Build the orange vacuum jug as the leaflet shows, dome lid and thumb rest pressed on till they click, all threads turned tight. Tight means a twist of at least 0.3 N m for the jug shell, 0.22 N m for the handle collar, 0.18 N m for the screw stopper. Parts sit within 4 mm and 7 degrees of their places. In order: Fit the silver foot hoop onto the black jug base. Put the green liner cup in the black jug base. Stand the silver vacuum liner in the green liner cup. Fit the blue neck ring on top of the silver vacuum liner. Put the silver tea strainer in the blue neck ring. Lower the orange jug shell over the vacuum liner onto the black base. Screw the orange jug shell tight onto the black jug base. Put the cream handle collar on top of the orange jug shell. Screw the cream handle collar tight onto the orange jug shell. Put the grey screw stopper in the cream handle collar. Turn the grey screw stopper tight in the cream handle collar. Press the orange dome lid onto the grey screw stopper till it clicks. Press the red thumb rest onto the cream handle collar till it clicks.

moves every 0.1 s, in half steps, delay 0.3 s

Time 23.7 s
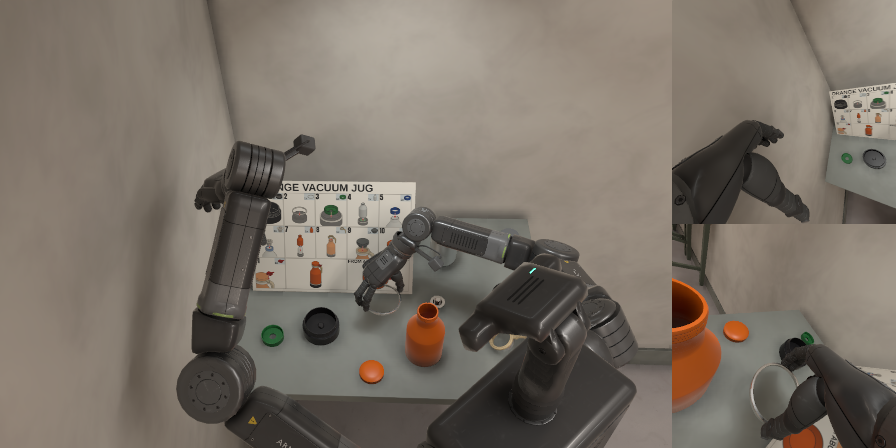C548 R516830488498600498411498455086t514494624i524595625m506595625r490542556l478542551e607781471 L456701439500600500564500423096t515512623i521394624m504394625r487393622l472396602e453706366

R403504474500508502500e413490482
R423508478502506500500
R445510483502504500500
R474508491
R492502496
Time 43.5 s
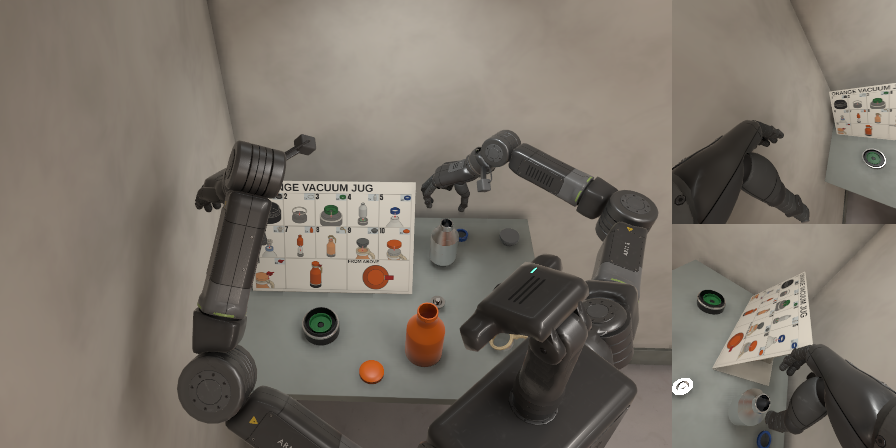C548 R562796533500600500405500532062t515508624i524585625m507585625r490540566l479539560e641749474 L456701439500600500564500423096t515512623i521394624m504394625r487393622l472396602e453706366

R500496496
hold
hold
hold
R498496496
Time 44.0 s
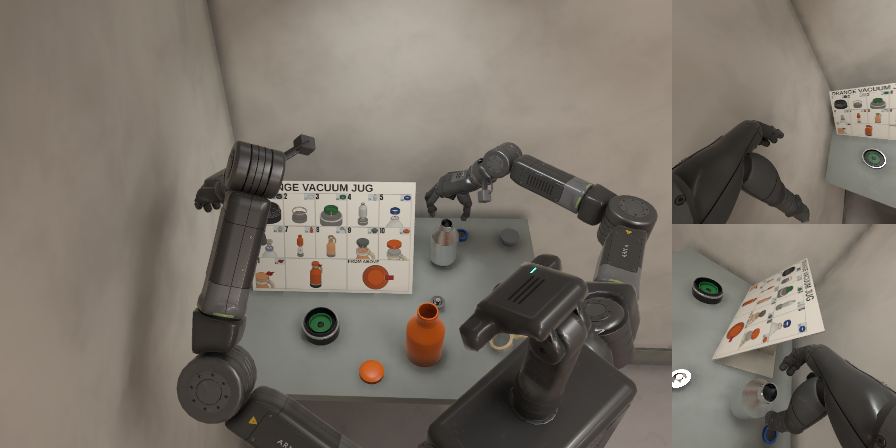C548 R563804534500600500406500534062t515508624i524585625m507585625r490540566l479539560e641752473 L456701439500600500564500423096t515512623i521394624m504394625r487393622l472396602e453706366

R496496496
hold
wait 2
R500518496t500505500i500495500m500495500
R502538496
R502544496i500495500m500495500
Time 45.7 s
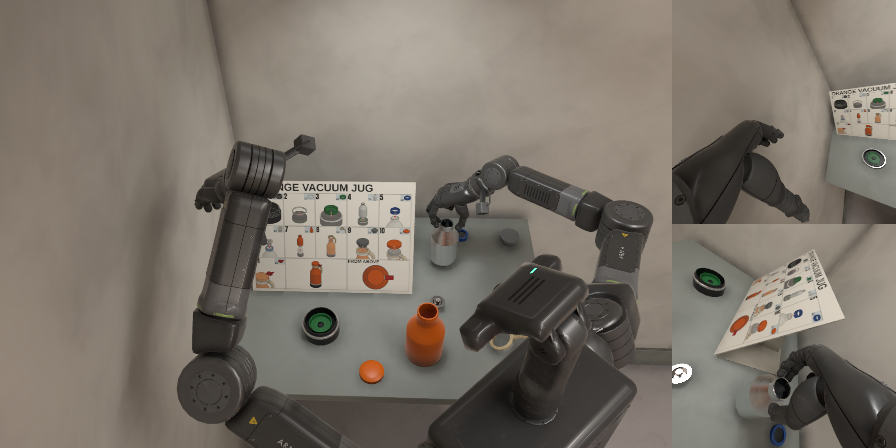C548 R563813533500600500406500534037t515519624i524571625m507571625r490540566l479539560e640755473 L456701439500600500564500423096t515512623i521394624m504394625r487393622l472396602e453706366

Rt500500499i500499500m500497500
Rt500508498i499497499m500497498r500500499l500500499
Rt501516496i499494498m499494497r500500497l500500497
Rt502522494i499491497m499491496l501500497
Rt502520495r500500497
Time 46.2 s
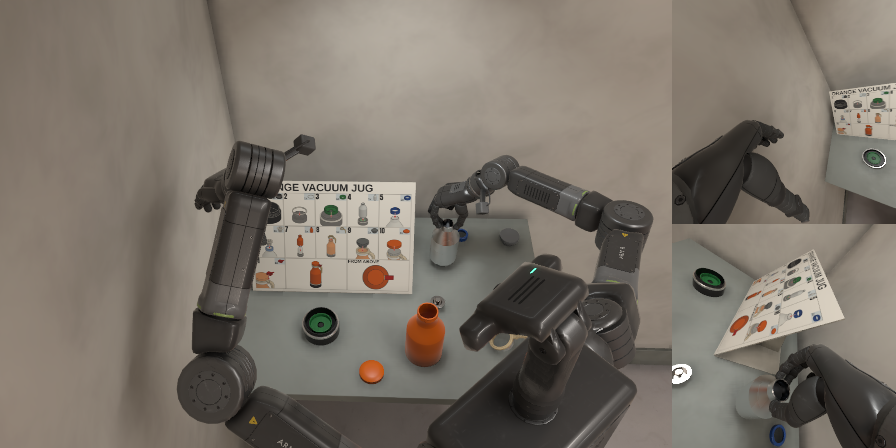C548 R563813533500600500406500534028t515522625i524566626m507566626r490540566l479539560e640755473 L456701439500600500564500423096t515512623i521394624m504394625r487393622l472396602e453706366

Ri499490497r500500497l501501497
hold
R498490498i498490497r500500497
R498466498r500500497l500500498
R498436496502496500500e504474504
R496408494502490500500r500501497l500500498
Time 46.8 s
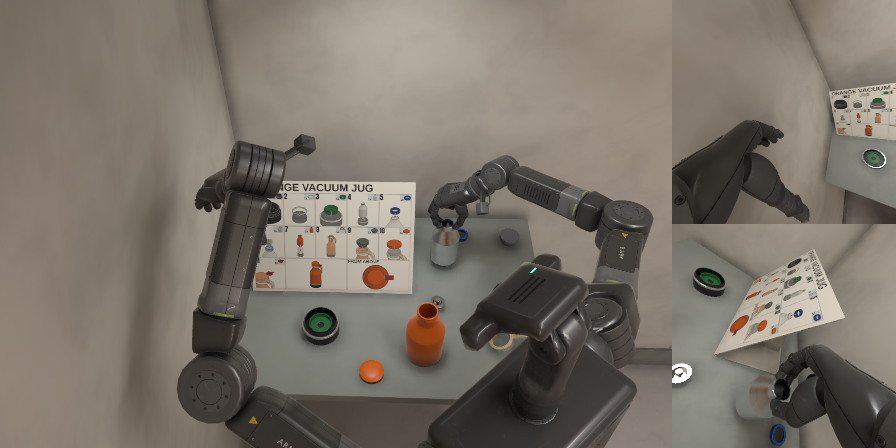C548 R563813533500600500406500534026t515525624i524566625m506565625r490540562l479540555e640755473 L456701439500600500564500423096t515512623i521394624m504394625r487393622l472396602e453706366

R492394492500484500500
R483390487498480500500
R473392481500478500500r500501498l500501499
R463396474500476500500
R457402470500476500500
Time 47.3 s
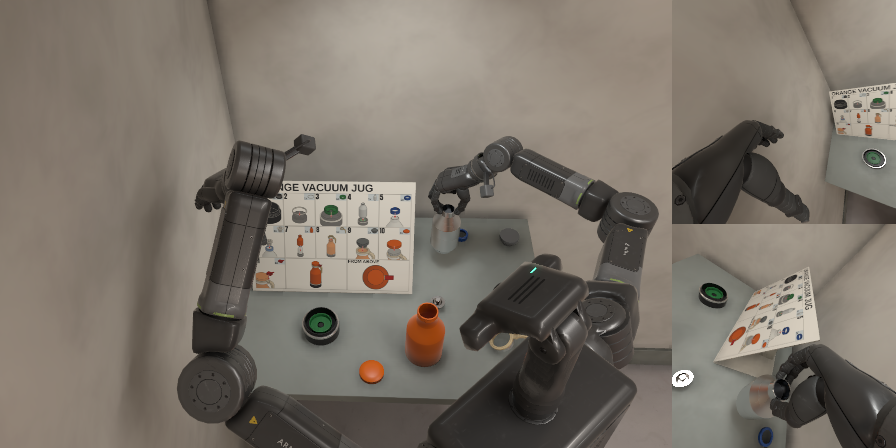C548 R562797533500600500404500528026t515525624i524566625m506565625r490541558l479540552e641749474 L456701439500600500564500423096t515512623i521394624m504394625r487393622l472396602e453706366

R448408464500474500500t501519495r499501499l500501499
R440416457500472498500e441472521
R430426451500470500500e435472521
R424438448500470500500e433474517
R418450444500470500500
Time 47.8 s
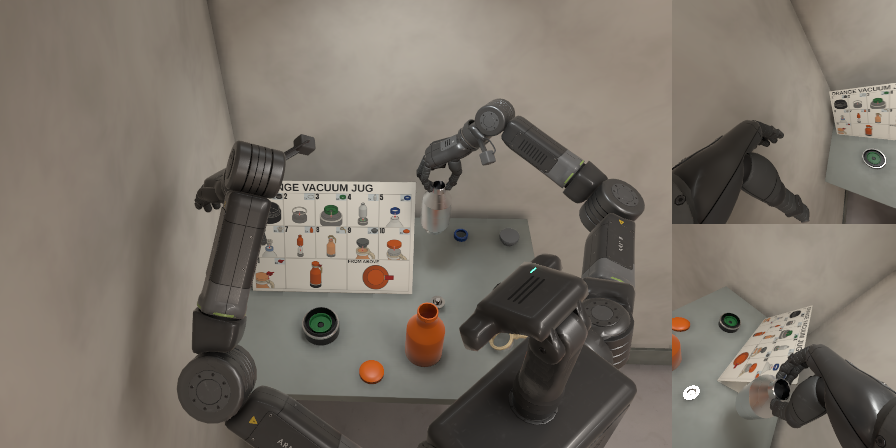C548 R554773528500600500400500509026t515525624i524566625m506565625r490542556l479541551e632744478 L456701440500600500564500423096t515512623i521394624m504394625r487393622l472396602e453706366

R417458442500470500500
R415470440500470500500
R411478438500468500500
R411492438500468500500
R411502438500470500500e420490494
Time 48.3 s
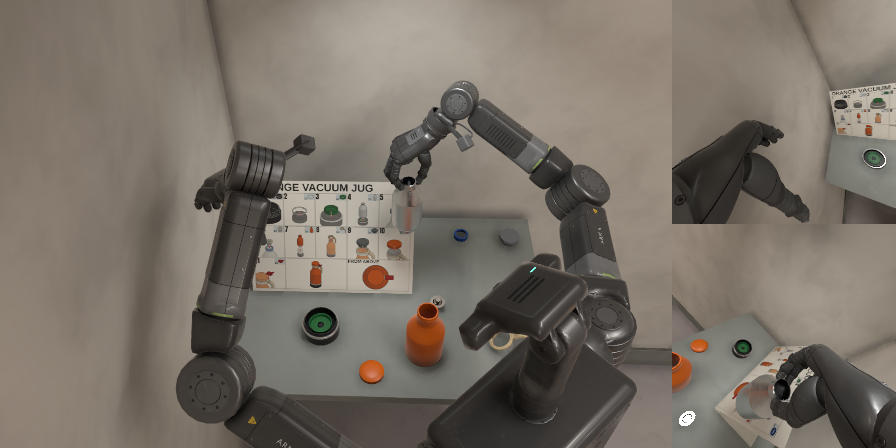C548 R532756514500600500402500479026t515525624i523566625m506565625r490542556l478541551e614738482 L456701439500600500564500423096t515512623i521394624m504394625r487393622l472396602e453706366

R415514440500470500500
R415524442500470502500
R417540442500470502500
R422550446500472500500
R432562453500474500500
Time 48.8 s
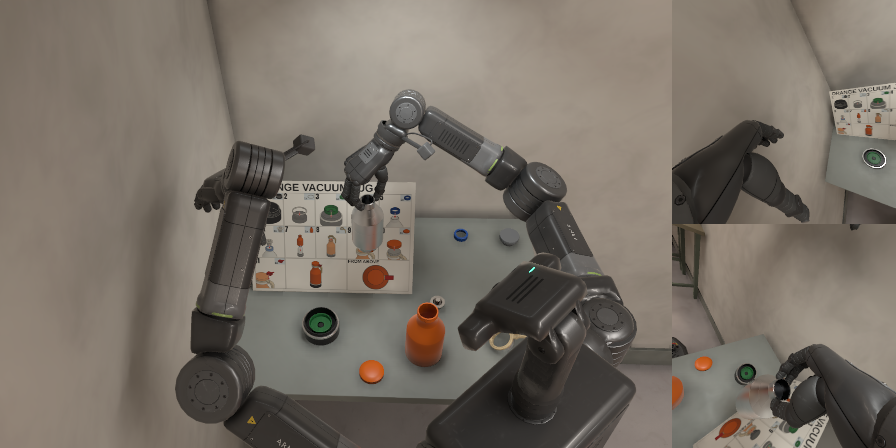C548 R509755498501600500412501452026t515525624i523566625m506565625r490542556l478541551e592735482 L456701439500600500564500423096t515512623i521394624m504394625r487393622l472396602e453706366

R438574455500474500500
R450582464500476502500
R459588470500476502500
R473590479500480500500
R483584485502482500500e463526474
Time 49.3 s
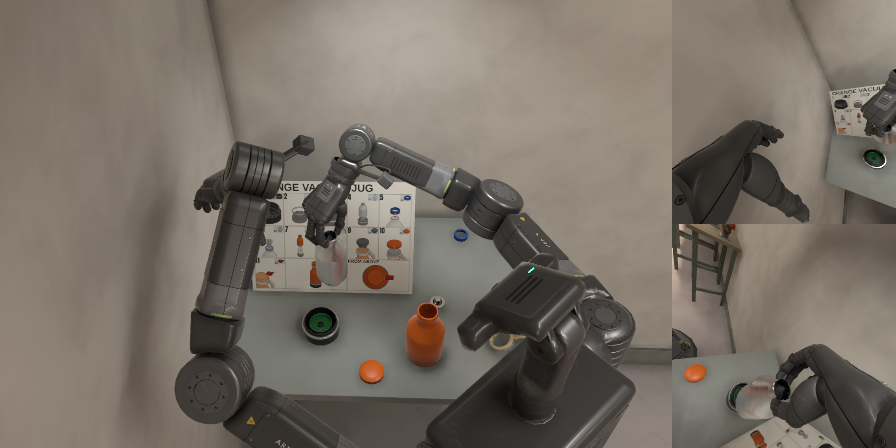C548 R488771485501600500428500431026t515525624i523566625m506565625r490542556l478541551e572741476 L455701439500600500564500423096t515512623i521394624m504394625r487393622l472396602e453706366

R492568492502486502500e475520483
R498552494500492502500
R502526496500496500500
hold
hold
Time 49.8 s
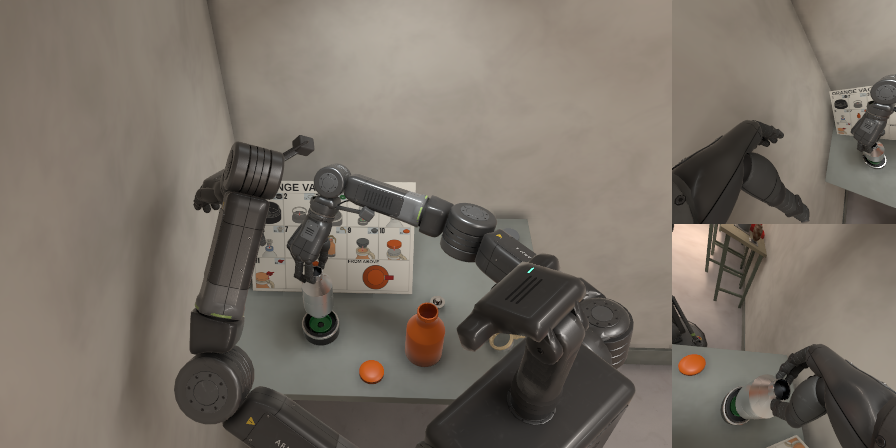C548 R481794481500600500441500419026t515525624i523566625m506565625r490542556l478541551e561750469 L455701439500600500564500423096t515512623i521394624m504394625r487393622l472396602e453706366

R502496498
R502498500
R502502500
R502504498
R502508496
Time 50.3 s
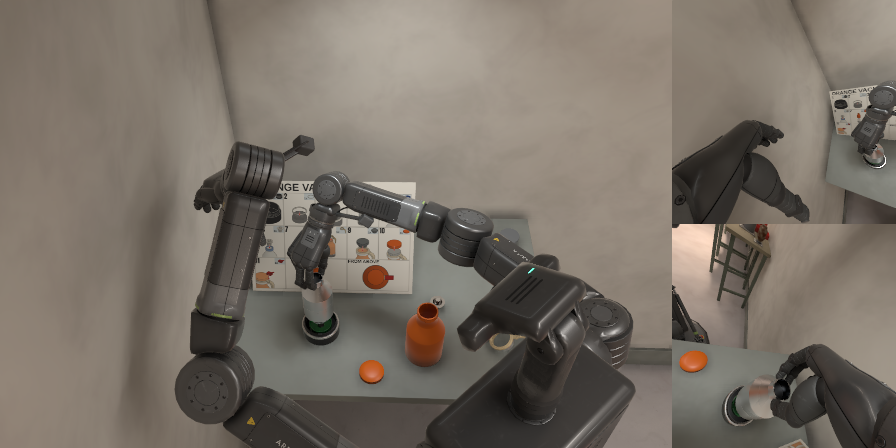C548 R481797480501600500443500418026t515525624i523566625m506565625r490542556l478541551e560751468 L455701439500600500564500423096t515512623i521394624m504394625r487393622l472396602e453706366

R502508498
R502508498
R504506498500500498500
R504506498
R502506498
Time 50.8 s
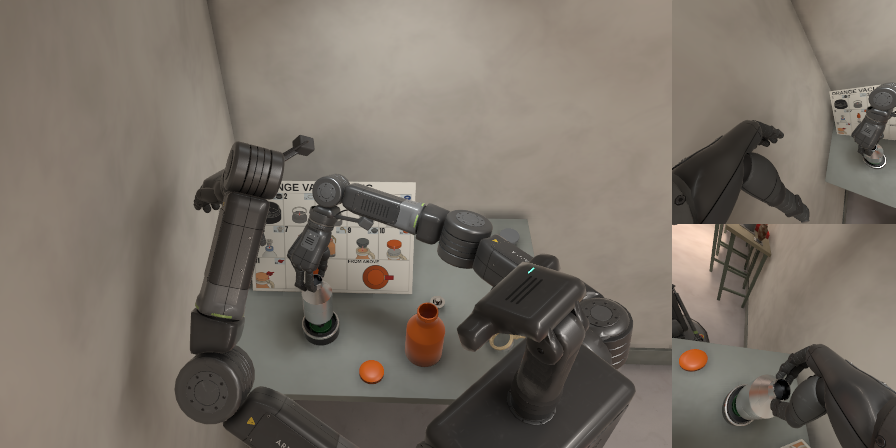C548 R481799480501600500443500418026t515525624i523566625m506565625r490542556l478541551e559752468 L455701439500600500564500423096t515512623i521394624m504394625r487393622l472396602e453706366

R502508498
R502508498
R504508498
R504508498
R504508498
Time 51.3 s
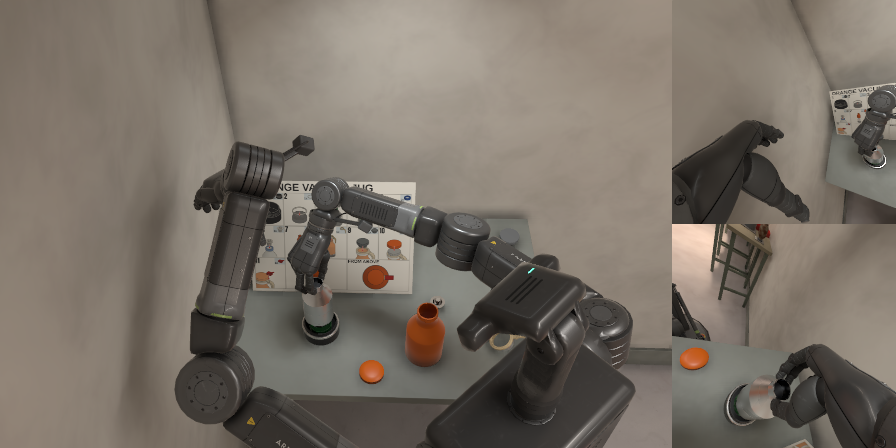C548 R480802480501600500443501418026t515525624i523566625m506565625r490542556l478541551e558753467 L455701439500600500564500423096t515512623i521394624m504394625r487393622l472396602e453706366

R502508498
R502506498
R502506498
R502506498
R502504498
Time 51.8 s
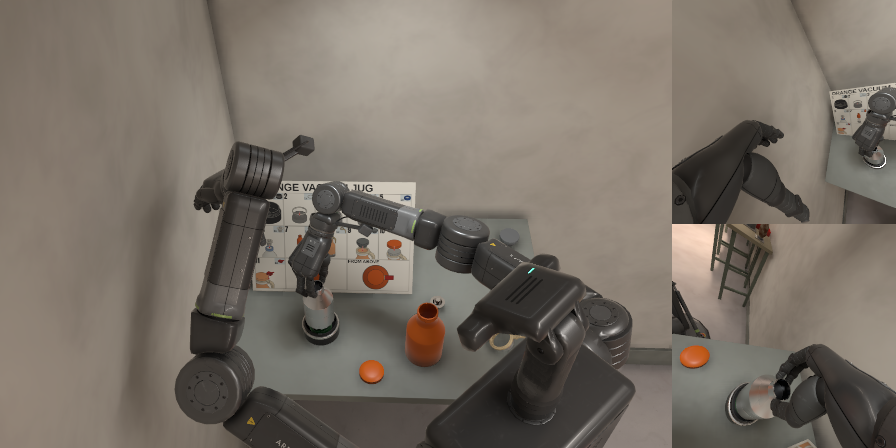C548 R481806481502600500443501418026t515525624i523566625m506565625r490542556l478541551e558755466 L455701439500600500564500423096t515512623i521394624m504394625r487393622l472396602e453706366

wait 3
R504498498
Rt501515497i499492498m500493498r500501500
R504498498500502500500t500505499i500497499m500498499r500501500
Rt500499500i500501500m500501500r500499500
R502498498500502500500t500499500i500502500m500501500r500499500
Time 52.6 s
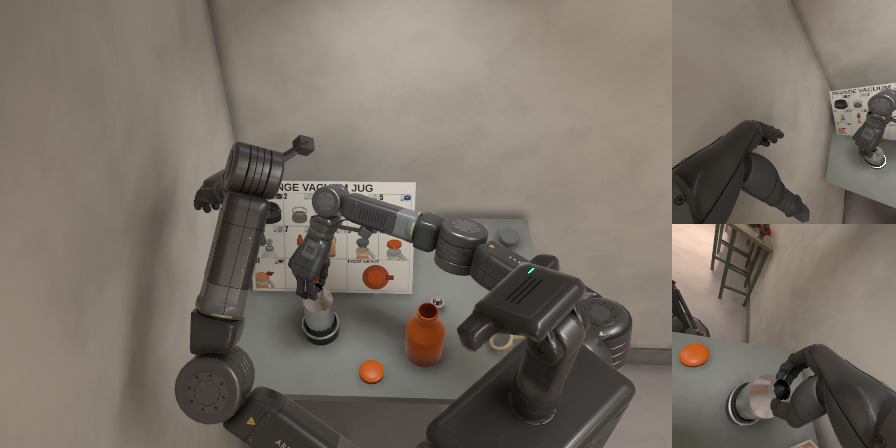C548 R481807481501600500443501418026t515525624i523566625m506565625r490542556l478541551e558755466 L455701439500600500564500423096t515512623i521394624m504394625r487393622l472396602e453706366

R502492498500502500500t500498500i500502500m500502500
R502466498t500498500i500502500m500502500
R504436500t500495500i500506500m500507500r500500501l500499501
R510410502500504500500t500490500i500512500m500512500r500498503l500499503
R518396507500512500500t501485500i500516500m500516500r500499506e529456527
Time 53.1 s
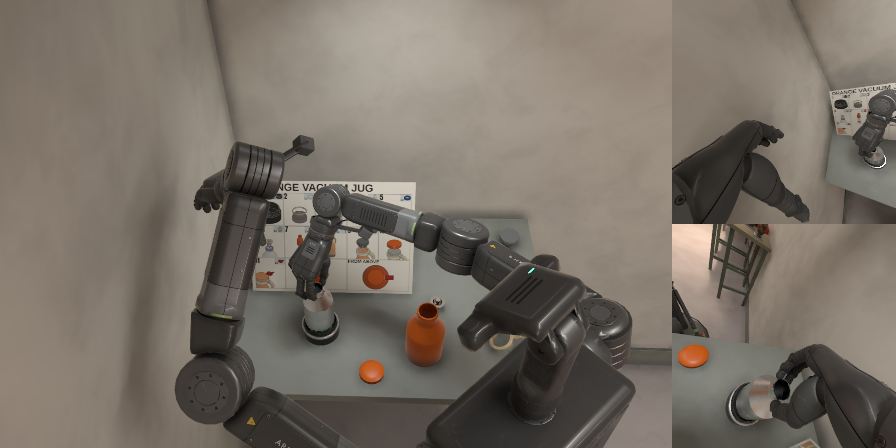C548 R481807480502600500442501419030t514522624i524568625m506567625r490542556l478541551e558756466 L455701439500600500564500423096t515512623i521394624m504394625r487393622l472396602e453706366

R527392517500518500500t501486500i500515500m500515500r500499504l501499506e539454530
R541398528500520500500t500491500r500500503l501500504e547458530
R552410536500522500500r500501504l500500502e551464530
R562418543498524500500t500499500l500500502e559470529
R570430549498524502500e565476527
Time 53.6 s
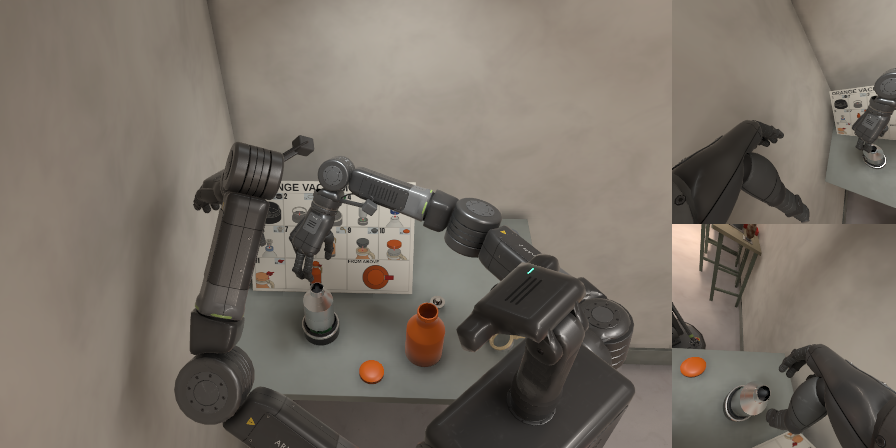C548 R483785483502600500435501424061t515508624i524584625m506584625r490540561l478540554e565746472 L455701439500600500564500423096t515512623i521394624m504394625r487393622l472396602e453706366

R576442556500524500500r500500502e571480521
R581454560500526500500l500500501e569482521
R583464562500528500500r500499501
R585476562500528500500
R587484564500530500500
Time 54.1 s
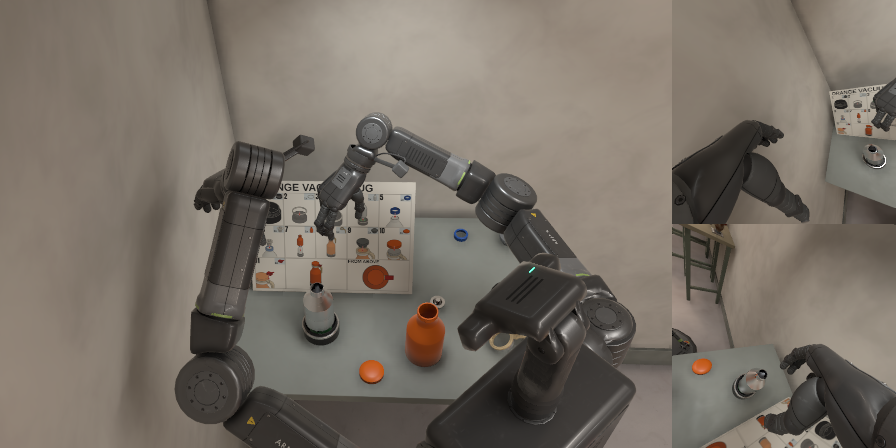C548 R500765495501600499421500439069t515504624i524588625m506588625r490541565l478540558e582739480 L456701439500600500564500423096t515512623i521394624m504394625r487393622l472396602e453706366

R589496564500530500500l501499501
R587502564500530500500
R587512564500530500500e566506499
R585520562500530500500e564502497
R583530560502530500500
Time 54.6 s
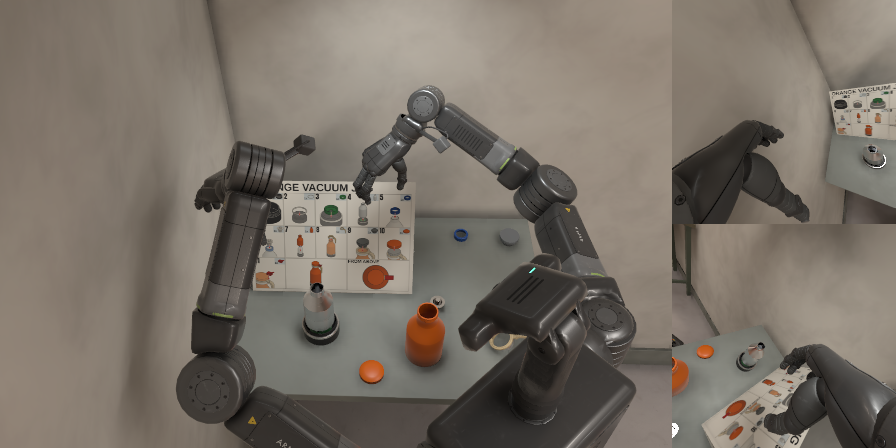C548 R520759511500600499408500460069t515504624i524588625m506588625r490540566l478540559e602738483 L456701439500600500564500423096t515512623i521394624m504394625r487393622l472396602e453706366

R581536560502532500500
R578546556500530500500
R570546551500528500500
R545530532502518500500
R516510509
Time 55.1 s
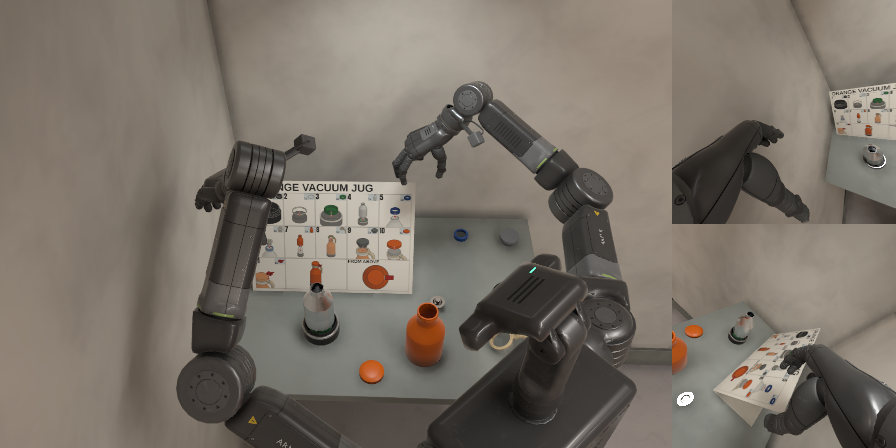C548 R545766530499600499400499490069t515504624i524588625m506588625r490540566l479539560e619741481 L456701439500600500564500423096t515512623i521394624m504394625r487393622l472396602e453706366

hold
hold
hold
hold
R527526517500512500500
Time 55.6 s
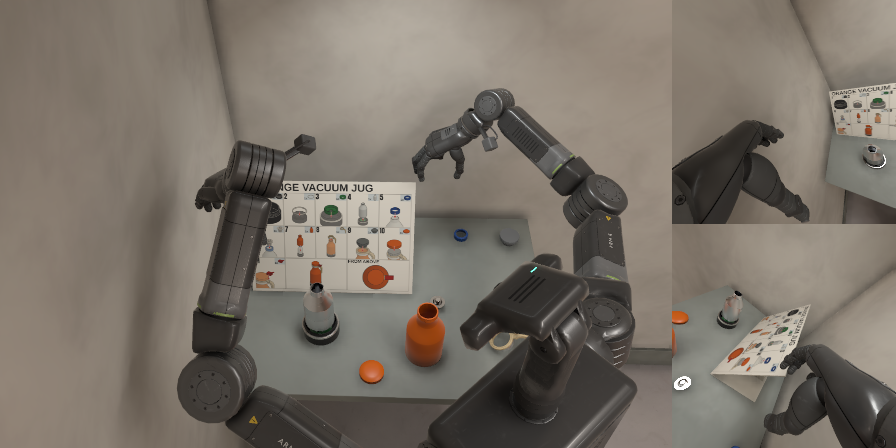C548 R555773537499600500400499503069t515504624i524588625m506588625r490540566l479539560e625743480 L456701439500600500564500423096t515512623i521394624m504394625r487393622l472396602e453706366

R552556538500524500500
R564576545500530500500
R556580541500530500500
R550588534502528500500
R543592530502526500500e516524491
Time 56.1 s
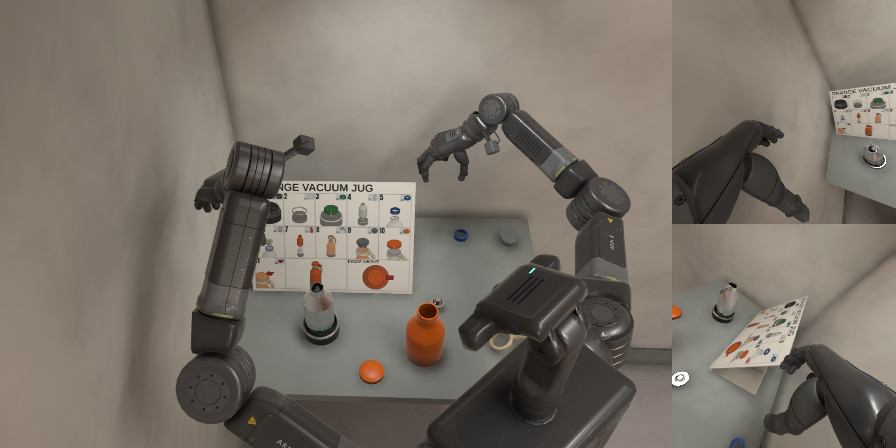C548 R559777540499600500400499509069t515504624i524588625m506588625r490540566l479539560e628745479 L456701439500600500564500423096t515512623i521394624m504394625r487393622l472396602e453706366

R537596526502526500500
R533600522502526500500
R527604517500524500500
R519604513500522500500
R512598507502520500500
